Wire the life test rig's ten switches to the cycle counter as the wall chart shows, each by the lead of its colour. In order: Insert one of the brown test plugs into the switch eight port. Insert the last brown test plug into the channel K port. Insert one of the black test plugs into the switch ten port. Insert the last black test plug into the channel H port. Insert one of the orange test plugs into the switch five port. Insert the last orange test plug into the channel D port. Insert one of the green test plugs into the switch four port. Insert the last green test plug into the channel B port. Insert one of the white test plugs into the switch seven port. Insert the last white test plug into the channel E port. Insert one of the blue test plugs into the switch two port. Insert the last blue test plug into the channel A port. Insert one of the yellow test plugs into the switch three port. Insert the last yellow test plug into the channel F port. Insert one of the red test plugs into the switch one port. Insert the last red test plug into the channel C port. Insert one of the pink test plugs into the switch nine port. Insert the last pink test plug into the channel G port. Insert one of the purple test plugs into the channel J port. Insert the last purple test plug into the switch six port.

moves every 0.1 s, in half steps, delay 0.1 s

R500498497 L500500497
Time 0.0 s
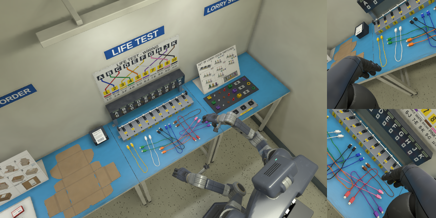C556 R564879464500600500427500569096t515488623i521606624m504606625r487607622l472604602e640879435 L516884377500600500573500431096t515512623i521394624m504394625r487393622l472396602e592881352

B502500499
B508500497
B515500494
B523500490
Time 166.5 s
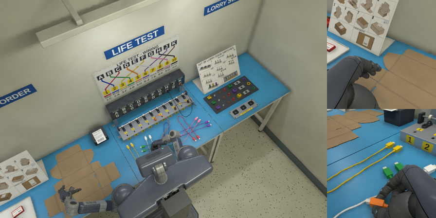C556 R462954448473576441409500542001t515534624i516557625m507544566r490541558l479540553e521930397 L327915371510577563599500485096t515512623i521394624m504394625r487393622l472396602e406926345

R504430501500504500500m500501497r500501498l500501498
R510408501500522500500
R514394506500542500500
R516402518499552501500
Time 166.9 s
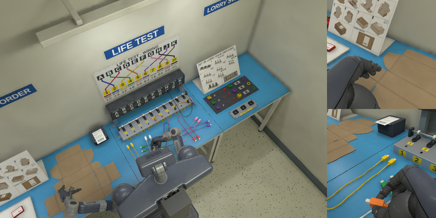C556 R464934449464577447418500557001t515534624i516557625m507545563r490542556l478541551e521930397 L327915371510577563599500485096t515512623i521394624m504394625r487393622l472396602e406926345

R513418535499558501500
R505440552499558501500
R499458564499558501500
R498474565500558500500
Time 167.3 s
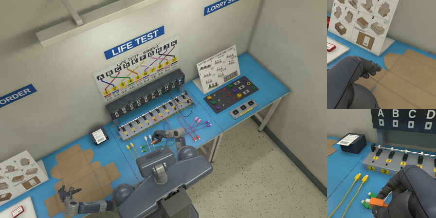C556 R464921459446576465446500584001t515534624i516557625m507545563r490542556l478541551e521930397 L327915371510577563599500485096t515512623i521394624m504394625r487393622l472396602e406926345

R496482567501558501500
R495488565501560501500
R492492565500560500500
R488494564500558500500
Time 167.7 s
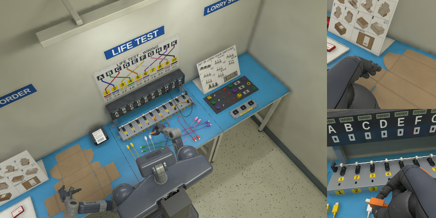C556 R463917475436576492489500599001t515534624i516557625m507545563r490542556l478541551e521930398 L327915371510577563599500485096t515512623i521394624m504394625r487393622l472396602e406926345

R484496565500560500500
R481498565500560500500
R475498565501560499500
R470498568501560499500
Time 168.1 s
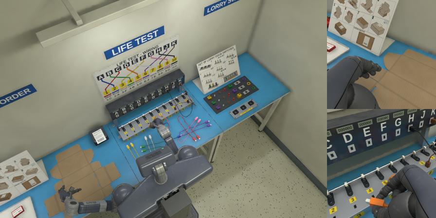C556 R459916491439576521533501594001t515534624i516557625m507545563r490542556l478541551e517930405 L327915371510577563599500485096t515512623i521394624m504394625r487393622l472396602e406926345

R464498571500558500500
R457500575500558500500
R453500580500558500500
R451500581501550501500e423438576
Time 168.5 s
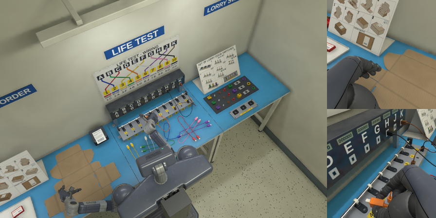C556 R450916509454576546571500570001t515534624i516557625m507545563r490542556l478541551e504924420 L327915371510577563599500485096t515512623i521394624m504394625r487393622l472396602e407926345

R453500580501538501500
R465498564500520500500
R475498543500506500500
R485500530
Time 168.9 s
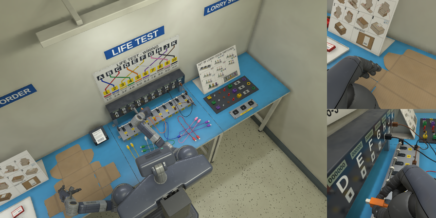C556 R441916525467576555586500552001t515534624i516557625m507545563r490542556l478541551e490910434 L327915371510577563599500485096t515512623i521394624m504394625r487393622l472396602e406926345

R492500520
R497498509
R501500501
hold
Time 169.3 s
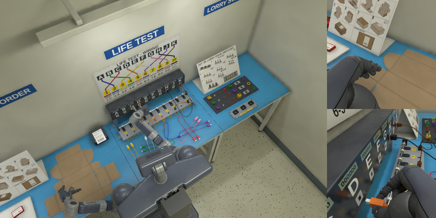C556 R439916529467576556586500552001t515534624i516557625m507545563r490542556l478541551e487906437 L327915371510577563599500485096t515512623i521394624m504394625r487393622l472396602e407926345

hold
R501498504500502500500
R499496510501504499500
R497496511501504499500
R497498509
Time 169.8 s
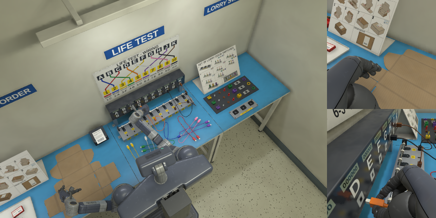C556 R439916530468576556586499550001t515534624i516557625m507545563r490542556l478541551e486905438 L327915371510577563599500485096t515512623i521394624m504394625r487393622l472396602e406926345

hold
hold
hold
R503500500
hold
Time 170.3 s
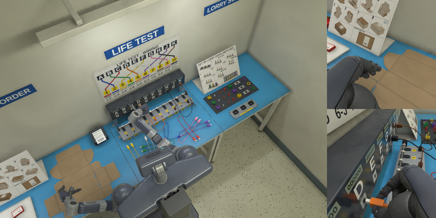C556 R438916532468576557587499550001t515534624i516557625m507545563r490542556l478541551e485904439 L327915371510577563599500485096t515512623i521394624m504394625r487393622l472396602e406926345

hold
R501498501
R500500503501502499500
R496500504
R494498506500502500500
